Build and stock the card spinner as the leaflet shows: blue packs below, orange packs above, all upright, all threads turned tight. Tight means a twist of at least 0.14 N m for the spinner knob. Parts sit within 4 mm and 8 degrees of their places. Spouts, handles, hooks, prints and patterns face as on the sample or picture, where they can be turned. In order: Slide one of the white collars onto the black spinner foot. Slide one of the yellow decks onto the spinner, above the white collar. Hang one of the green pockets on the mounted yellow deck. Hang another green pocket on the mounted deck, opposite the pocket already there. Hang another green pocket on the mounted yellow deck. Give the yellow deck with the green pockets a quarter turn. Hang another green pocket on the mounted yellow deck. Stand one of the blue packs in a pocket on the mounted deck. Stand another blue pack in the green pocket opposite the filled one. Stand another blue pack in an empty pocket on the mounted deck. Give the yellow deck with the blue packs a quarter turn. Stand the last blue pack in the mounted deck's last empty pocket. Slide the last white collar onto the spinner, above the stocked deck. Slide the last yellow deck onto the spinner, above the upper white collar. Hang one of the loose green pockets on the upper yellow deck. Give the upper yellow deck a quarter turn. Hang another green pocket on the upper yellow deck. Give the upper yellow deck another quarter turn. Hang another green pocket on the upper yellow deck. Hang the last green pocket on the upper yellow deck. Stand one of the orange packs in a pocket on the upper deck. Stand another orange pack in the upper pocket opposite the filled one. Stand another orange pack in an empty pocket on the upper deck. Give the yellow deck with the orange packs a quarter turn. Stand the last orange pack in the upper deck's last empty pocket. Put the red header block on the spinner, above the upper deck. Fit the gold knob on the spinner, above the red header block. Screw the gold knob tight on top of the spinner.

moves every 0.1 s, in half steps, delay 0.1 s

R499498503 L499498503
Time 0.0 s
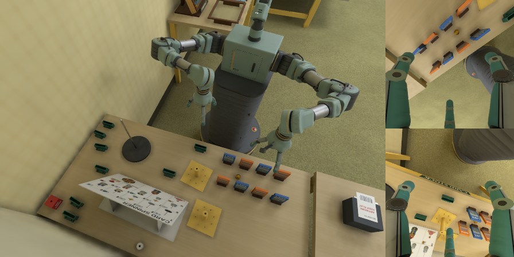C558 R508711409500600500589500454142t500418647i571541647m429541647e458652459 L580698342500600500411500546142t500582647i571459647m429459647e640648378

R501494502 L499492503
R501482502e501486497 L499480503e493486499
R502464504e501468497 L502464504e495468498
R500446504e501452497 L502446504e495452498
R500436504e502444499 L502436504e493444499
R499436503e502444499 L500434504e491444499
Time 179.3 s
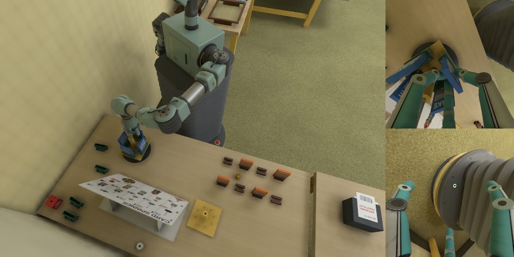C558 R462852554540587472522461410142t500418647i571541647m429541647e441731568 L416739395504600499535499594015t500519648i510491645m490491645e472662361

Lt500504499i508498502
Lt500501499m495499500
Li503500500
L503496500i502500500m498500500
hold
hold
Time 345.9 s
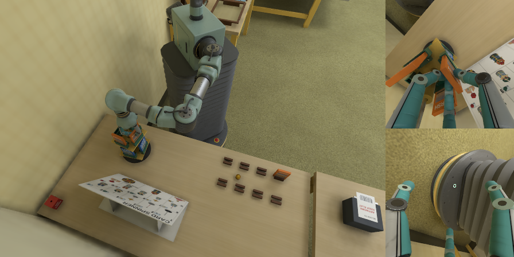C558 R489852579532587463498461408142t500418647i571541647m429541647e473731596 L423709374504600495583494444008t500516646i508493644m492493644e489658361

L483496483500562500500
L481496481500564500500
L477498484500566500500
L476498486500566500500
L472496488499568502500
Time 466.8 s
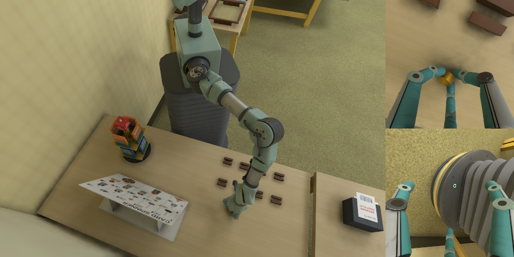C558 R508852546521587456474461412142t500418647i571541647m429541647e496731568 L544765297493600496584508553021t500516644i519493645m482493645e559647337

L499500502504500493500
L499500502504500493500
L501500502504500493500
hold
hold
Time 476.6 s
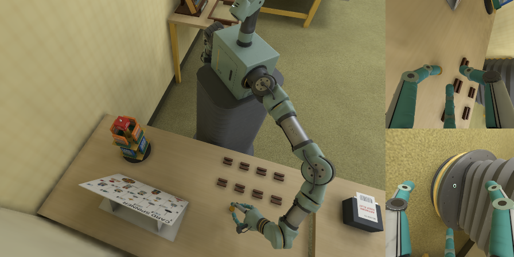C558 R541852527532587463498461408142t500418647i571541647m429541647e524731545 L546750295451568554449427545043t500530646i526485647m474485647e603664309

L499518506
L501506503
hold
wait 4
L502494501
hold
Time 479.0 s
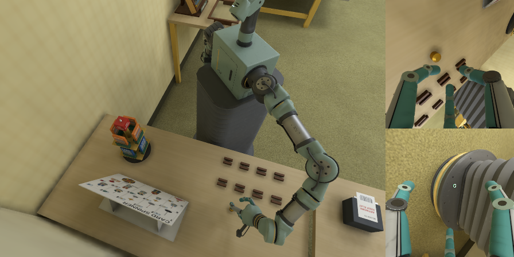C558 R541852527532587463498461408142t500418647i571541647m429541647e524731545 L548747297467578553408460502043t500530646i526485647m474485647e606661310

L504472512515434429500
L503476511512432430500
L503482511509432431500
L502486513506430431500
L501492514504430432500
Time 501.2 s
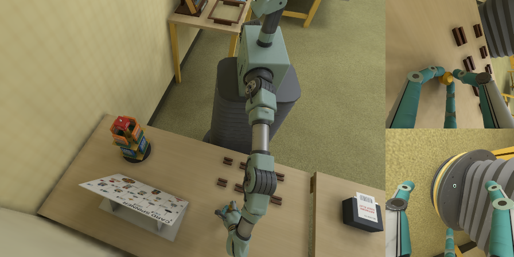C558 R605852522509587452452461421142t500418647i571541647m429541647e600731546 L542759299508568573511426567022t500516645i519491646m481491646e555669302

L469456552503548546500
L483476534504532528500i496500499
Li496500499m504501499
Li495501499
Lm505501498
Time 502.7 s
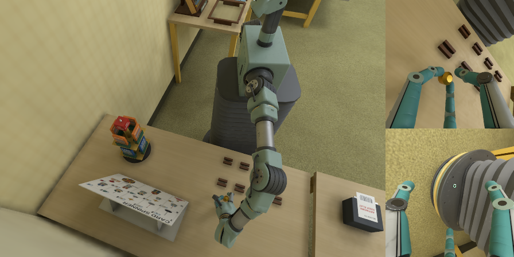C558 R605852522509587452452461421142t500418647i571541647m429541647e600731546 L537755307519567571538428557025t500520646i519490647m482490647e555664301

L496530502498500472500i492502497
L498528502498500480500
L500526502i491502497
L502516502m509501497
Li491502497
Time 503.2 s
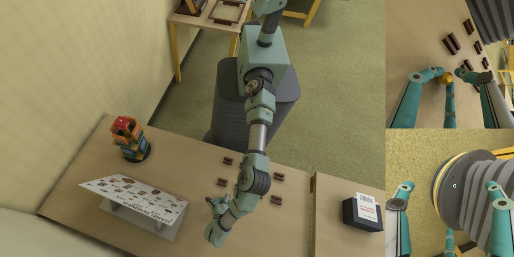C558 R605852522509587452452461421142t500418647i571541647m429541647e600731546 L536761307530564571526423558025t500520646i519490647m482490647e549673303

hold
Li490502497
hold
Lm510501497
L502498500i490502496
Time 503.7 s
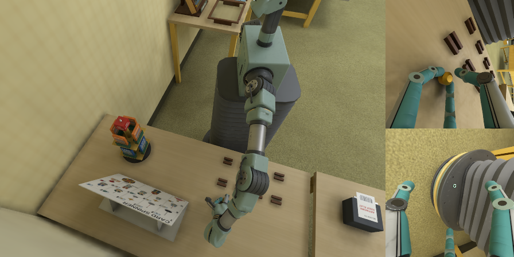C558 R605852522509587452452461421142t500418647i571541647m429541647e600731546 L536762307530564571526423558025t500520646i518490647m482490647e548674304

L502500500i489502496
L502502502
L502502502m511502497
L502502502
L500502502m511502496
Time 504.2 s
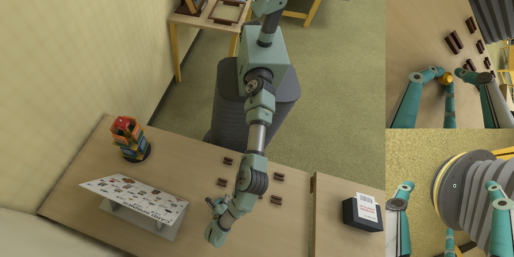C558 R605852522509587452452461421142t500418647i571541647m429541647e600731546 L536763307530564571526423558025t500520646i518490647m482490648e548675304

Li489502495
Lm512502495
Li488501495
hold
hold
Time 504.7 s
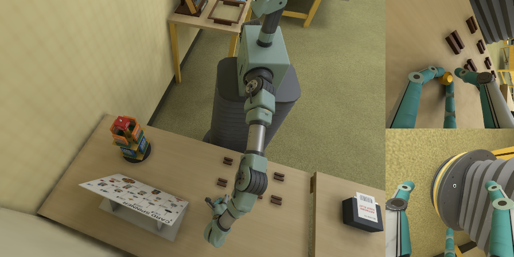C558 R605852522509587452452461421142t500418647i571541647m429541647e600731546 L536764307530564571526423558024t500520646i518490647m482490647e548675304

Lt500507500i494498496m506498496
Lt500510500i498495496m501495496
Lt500509500i500495497m500495497
Li501495498m499495498
Li502496500m498496499
L502498500i503497501m497496500
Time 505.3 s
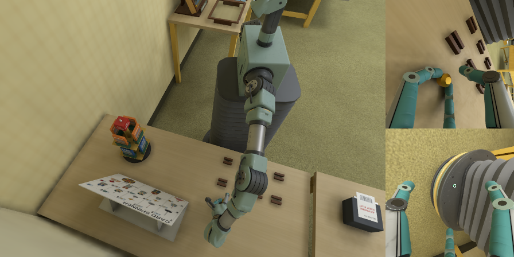C558 R605852522509587452452461421142t500418647i571541647m429541647e600731546 L536764307530564571526423558035t500530647i519486644m480487644e548675304

Li504497502m496496501
Li505497502m496497502
Li505497503m495497503
Li506497503m494497503
Li506497503m494497503
Lm494496503
L502494502i505497502
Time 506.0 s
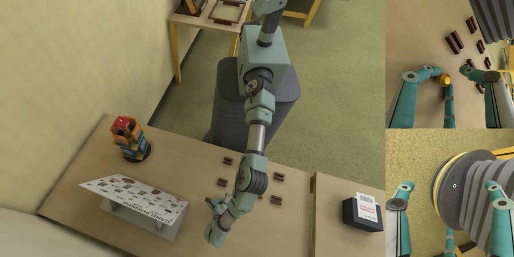C558 R605852522509587452452461421142t500418647i571541647m429541647e600731546 L536763307530564571526423559041t500530647i524486646m476486645e548675304

L502474504m495496503
L498450502500506506500i504497501
L486426502498518522500i500501500m499500500
L478414502495532540500i498502499m502502499
L478408500493544552500
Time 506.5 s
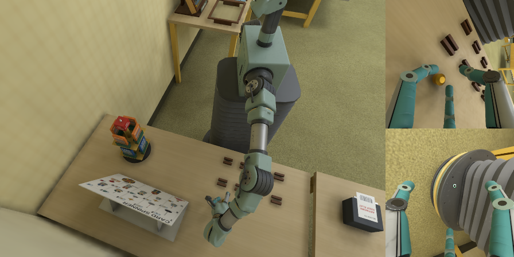C558 R605852522509587452452461421142t500418647i571541647m429541647e600731546 L535756307530566569532425558049t500530647i529483647m471482648e552667302

L486408498491550556500m502502499
L494412494489556556500
L500418494489558554500
L506426494487562550500e576440509
L508438494487564548500
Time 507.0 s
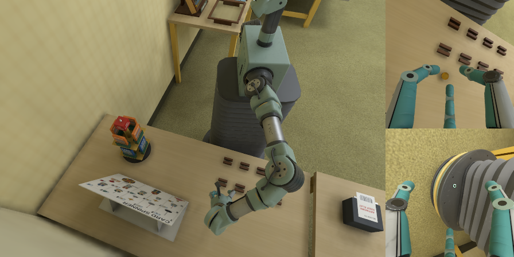C558 R605852522509587452452461421142t500418647i571541647m429541647e600731546 L532737305523582552579453539045t500530647i527485647m474485647e568647301

L512458496485566546500
L514486498485568542500
L516522500483568538500
L516550504481568534500
L514562508480570532500e524504504
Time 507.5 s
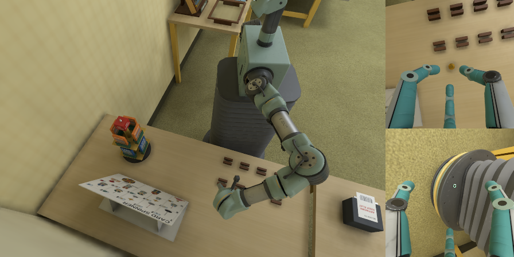C558 R605852522509587452452461421142t500418647i571541647m429541647e600731546 L534731304514594532599487494045t500530647i526485647m474485647e582638303

L510564512478570528500e518506502
L508560516476572526500e508510500
L506556518476568522500
L504554518478564518500
L504550516482550512500
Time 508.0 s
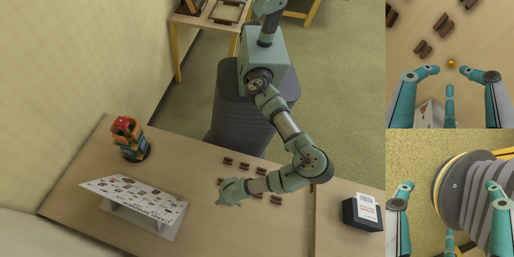C558 R606852522509587452452461421142t500418647i571541647m429541647e600731546 L536747306503600507578502438044t500530647i526485647m474485647e584640303

L502542510488530506500
L502530504
hold
hold
hold
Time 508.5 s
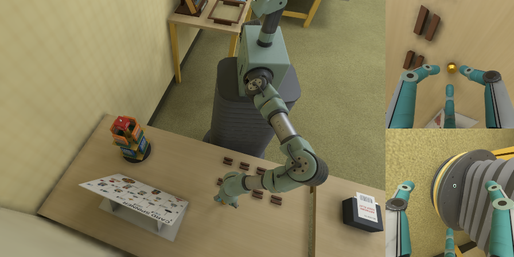C558 R605852522509587452452461421142t500418647i571541647m429541647e600731546 L536755307500600500565500424044t500530647i526485647m474485647e581642302

L500508496
L498522492
L498534494
L498538496
L500532500
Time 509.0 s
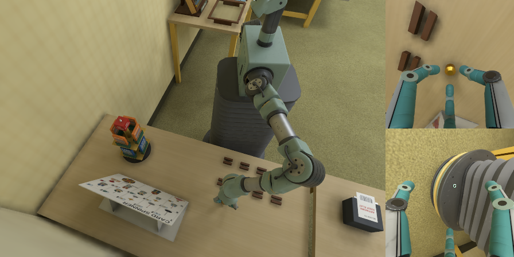C558 R605852522509587452452461421142t500418647i571541647m429541647e600731546 L536760306500600500566500425044t500530647i526485647m474485647e577645302

L502524500
L502512502
hold
hold
hold
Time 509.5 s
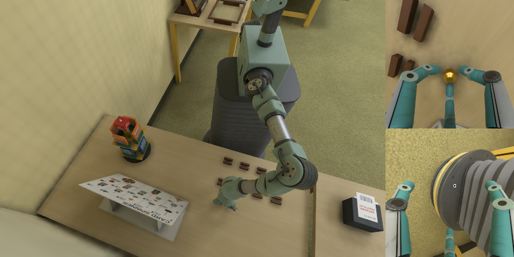C558 R605852522509587452452461421142t500418647i571541647m429541647e600731546 L536764306500600500566500425044t500530647i526485647m474485647e575647301

Lt500492500i493504500m507504500
Lt500488500i490506500m511506500
Lt500488500i490506500m511506500
Lt500495500i495503500m505503500
Lt500498498i496502498m504503497
Lt500495497i493504496m508505495
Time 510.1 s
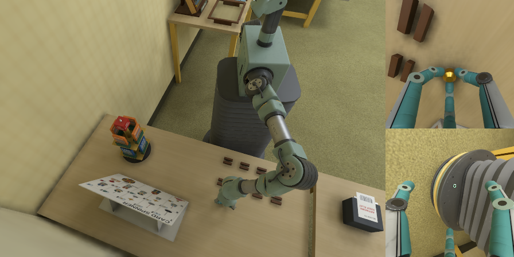C558 R605852522509587452452461421142t500418647i571541647m429541647e600731546 L536764306500600500566500425024t500519647i518490647m482489648e575647301

Lt500494497i493504496m508506495
hold
Lm507505496
Lt500494497
hold
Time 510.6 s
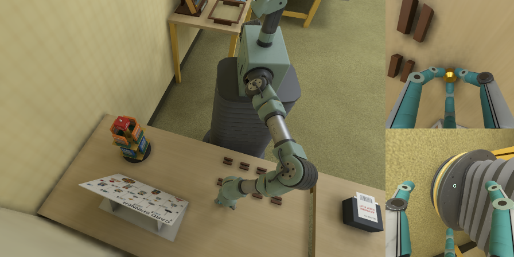C558 R605852522509587452452461421142t500418647i571541647m429541647e600731546 L536764306500600500566500425022t500519646i516491646m483490646e575647301

hold
L494482506
L484470512500498502500
L462460527500496502500
L437458543500494500500
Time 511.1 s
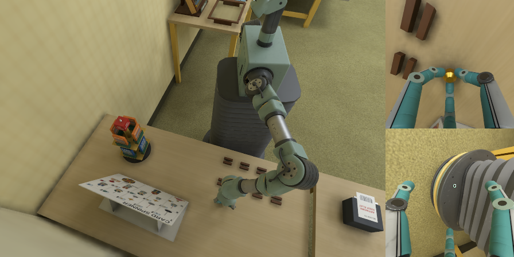C558 R605852522509587452452461421142t500418647i571541647m429541647e600731546 L534761307500600500566500425022t500519646i516491646m483490646e576646301

L413450561500492500500t500493497i493504496m508506496
L401442571500490500500i491504495m510507495
L397432576500488500500t500491496i490505495m511507494
L397426578500486500500
L401420577500486500500
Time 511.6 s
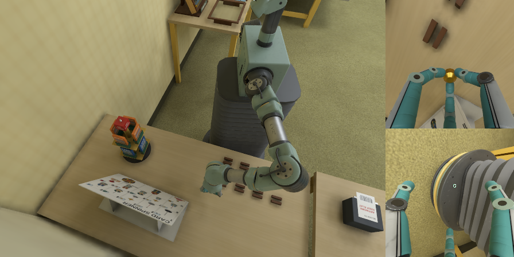C558 R605852522509587452452461421142t500418647i571541647m429541647e600731546 L513749321500600500572500430022t500519646i516491645m483491646e566651300

L405416575500486500500
L411418569500486500500
L417422565500486500500
L427430557500488500500
L433434551500490500500
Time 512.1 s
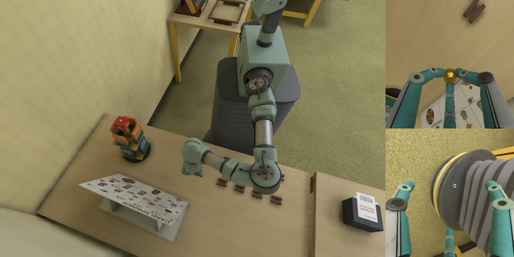C558 R605852522509587452452461421142t500418647i571541647m429541647e600731546 L492731337500600500579500439022t500519646i516491645m483491646e549659302

L437438549500490500500e422512519
L441442547500492502500
L462458531500494502500
L484480516
hold
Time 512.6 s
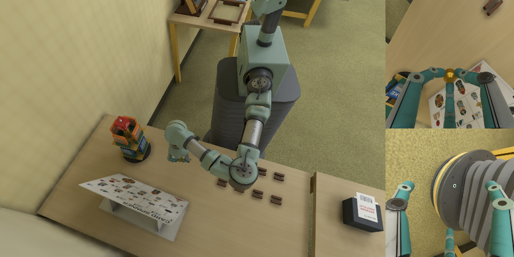C558 R605852522509587452452461421142t500418647i571541647m429541647e600731546 L479719347500600500583500444022t500519646i516491645m483491646e536661305

L504498500500500500500
hold
B501501500
B508506500
Li491506496m510508495 B520514500
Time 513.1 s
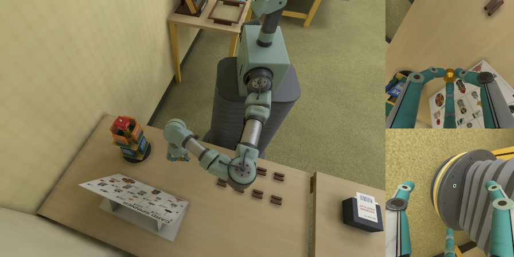C558 R605852522509587452452461421142t500418647i571541647m429541647e600731546 L479719347500600500583500444022t500519646i516491645m483491646e536661305

L496500498 B530522501
B533524501
B526520501
B513510500
hold
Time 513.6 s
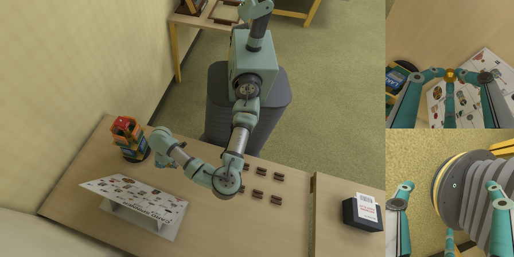C558 R590851512510587452452462421142t500418647i571541647m429541647e585731537 L463721336501600501583500444022t500519646i516491645m483491646e522661296

hold
hold
hold
hold
hold
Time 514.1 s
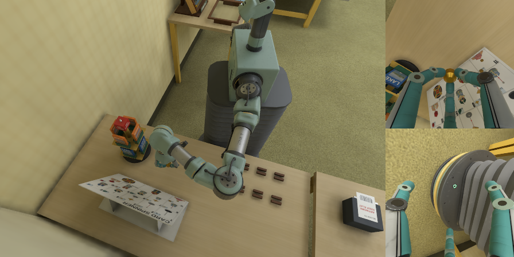C558 R592852513509587451452461421142t500418647i571541647m429541647e586731537 L466719338500600500583500444022t500519646i516491645m483491646e522661297

hold
hold
hold
hold
hold
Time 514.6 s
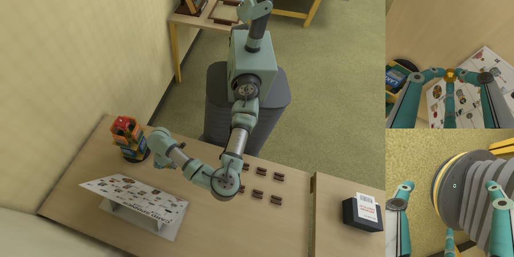C558 R591852513509587452452461421142t500418647i571541647m429541647e586731537 L465719338500600500583500444022t500519646i516491645m483491646e522661296

L466470519500494500500
L433442539500488500500
L409420556500484500500
L407416560500484500500
L405412562500484500500
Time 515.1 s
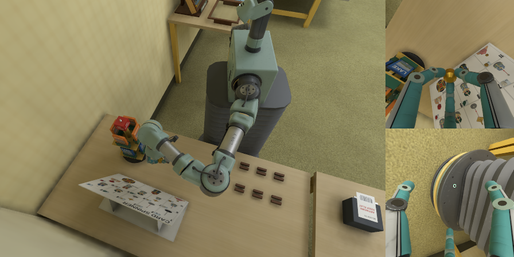C558 R591852513509587452452461421142t500418647i571541647m429541647e586731537 L453710344500600500587500450022t500519646i516491645m483491646e506660304

L401408564500484500500
L397408566498482500500
L395410570498482502500
L395420570498484502500
L397430570500488502500
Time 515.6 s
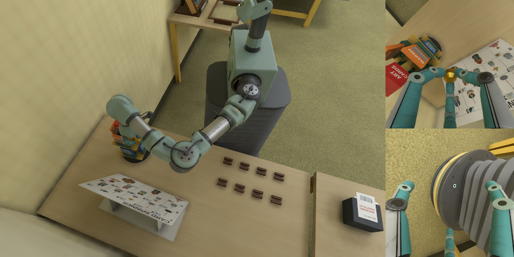C558 R591852513509587452452461421142t500418647i571541647m429541647e586731537 L429690359501600500593499463022t500519646i516491645m483491646e483648324

L405448566500492502500
L413464561500496502500
L427480551
L441490541
L466502525
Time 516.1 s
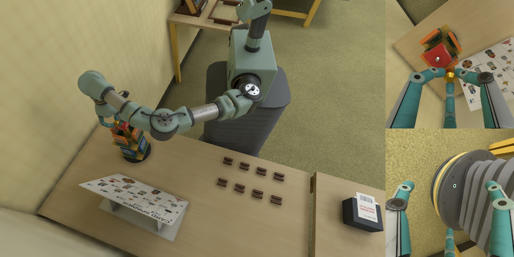C558 R591852513509587452452461421142t500418647i571541647m429541647e586731537 L410681373501600500594499467022t500519646i516491645m483491646e471641343

L486514512
L498514500
hold
hold
hold
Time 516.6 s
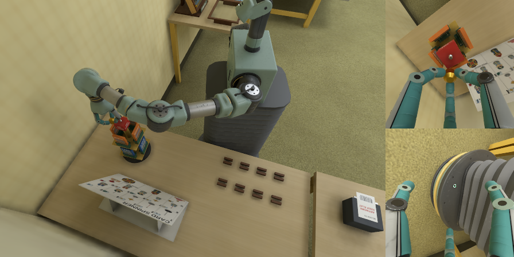C558 R591852513509587452452461421142t500418647i571541647m429541647e586731537 L405683376500600500594500467022t500519646i516491645m483491646e468641350

L504498500
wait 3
Lt499490496i492506496
L502498498
L502498496
hold
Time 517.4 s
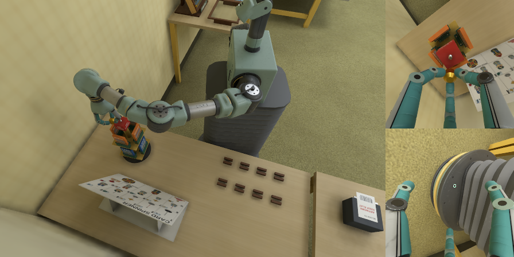C558 R591852513509587452452461421142t500418647i571541647m429541647e586731537 L405683376500600500594500467022t500519646i516491645m483491646e468641350

L504498498
hold
hold
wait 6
L512496508
L522496516500500498500
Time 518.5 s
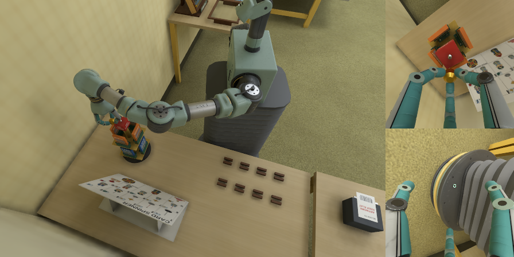C558 R591852513509587452452461421142t500418647i571541647m429541647e586731537 L405683376500600500594500467022t500519646i516491645m483491646e468642349

L532496523
L532498525498500498500
L526500518498500498500
L518500512
L510500504
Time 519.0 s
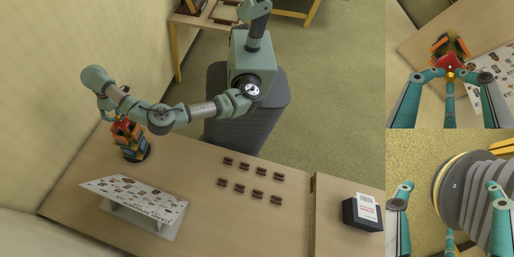C558 R591852513509587452452461421142t500418647i571541647m429541647e586731537 L411684381502600499594498467022t500519646i516491645m483491646e469642347

L506502502
hold
L502504500
L502504498
L502506498
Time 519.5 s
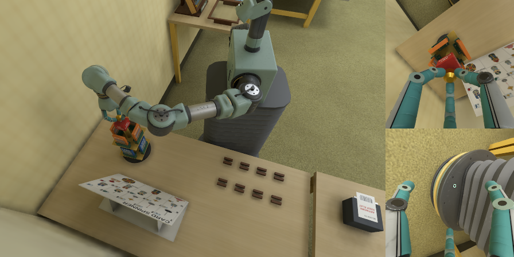C558 R591852513509587452452461421142t500418647i571541647m429541647e586731537 L411685381502600499594498467022t500519646i516491645m483491646e469643347

L502506498t499490495i493505496m511508494
L502506500
hold
hold
hold
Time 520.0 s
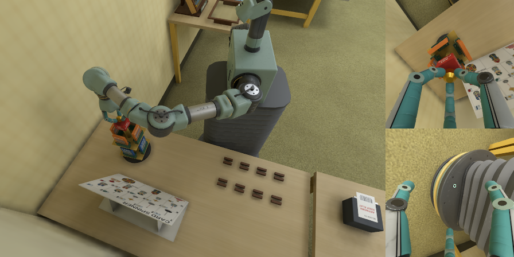C558 R591852513509587452452461421142t500418647i571541647m429541647e586731537 L411686381502600499594498467022t500518645i516491645m483491646e469644347

hold
L504500498
L504502498
L502502498
L502502500
L502496500
hold
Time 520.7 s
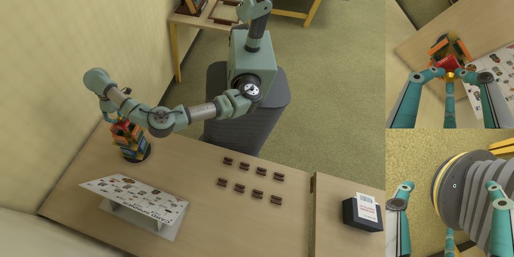C558 R591852513509587452452461421142t500418647i571541647m429541647e586731537 L411687381502600499594498467022t500519645i516491645m483491646e469645346

hold
hold
hold
hold
hold
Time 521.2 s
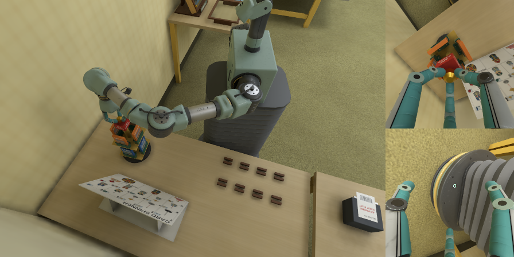C558 R591852513509587452452461421142t500418647i571541647m429541647e586731537 L411687381502600499594498467022t500519645i516491645m483491646e469645346

hold
hold
hold
L502496500500546500500
L502496500500594500500t499489495i491505496m512509494
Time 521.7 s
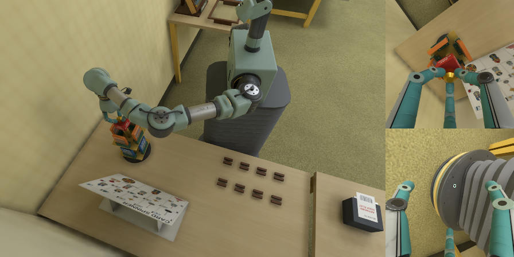C558 R591852513509587452452461421142t500418647i571541647m429541647e586731537 L411687381502600499594498466022t500519645i516491645m483491646e469645346

L502496498500628500500
L502496498500632500500
L502496498500632500500
L502496498500634500500
L502496498500634502500
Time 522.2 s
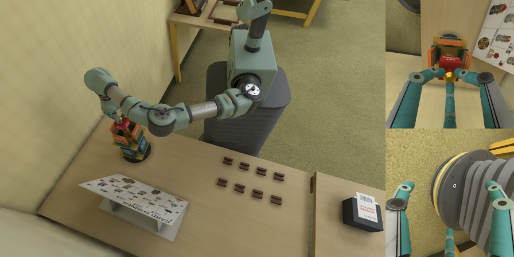C558 R591852513509587452452461421142t500418647i571541647m429541647e586731537 L411687381500600498525498403022t500519645i516491645m483491646e470641346

L502496498500634502500
L502496498500634500500
L502498498498634500500
L502496500498634500500
L502496500500634502500
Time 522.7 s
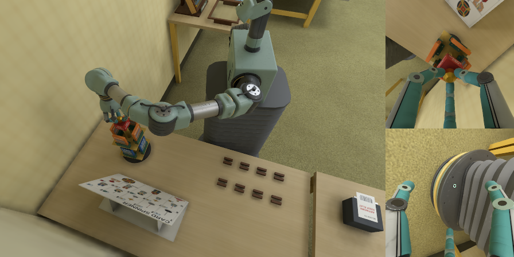C558 R591852513509587452452461421142t500418647i571541647m429541647e586731537 L411687381498600499428498431021t500518645i516491645m483491646e471637344

L502496500500634500500
L502496500500634500500
L502498500500634500500t499489495i492507495
L502498500500634500500
L502496500500634500500
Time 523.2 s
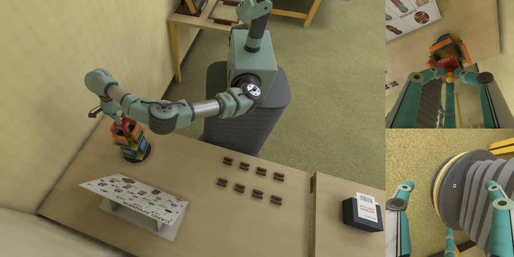C558 R591852513509587452452461421142t500418647i571541647m429541647e586731537 L411687381498600501404498529021t500519645i516491645m483491646e472634344

L502496500500634502500
L502496500500634502500
L502496500500634500500
L502496500500634500500
L502498500500634500500
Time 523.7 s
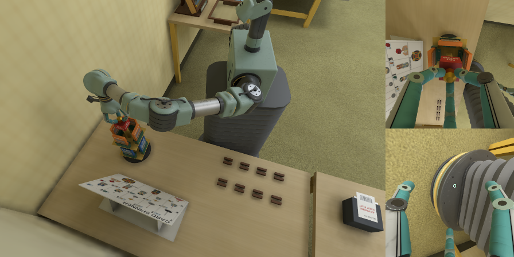C558 R591852513509587452452461421142t500418647i571541647m429541647e586731537 L411687381500600502479498598021t500519645i516491645m483491646e473631345

L502498500500634500500
L502496500500634500500
L502496500500634500500
L502496500500626500500t499489495i492506496
L502496500500586502500t499489495
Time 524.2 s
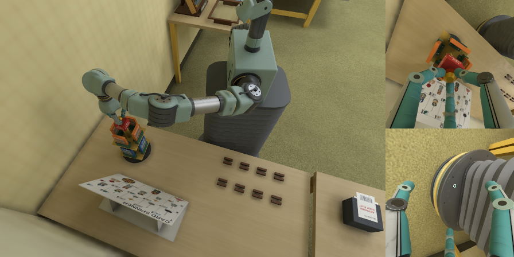C558 R591852513509587452452461421142t500418647i571541647m429541647e586731537 L411687381502600501574498567021t500519645i516491645m483491646e472629347

L502496500500542500500t499489495
Lt499489495m513508493
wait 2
Lt499491496i494505497m510506495
Lt500497499i498502499m503502499
L502498500t500501500i501500500m499500500
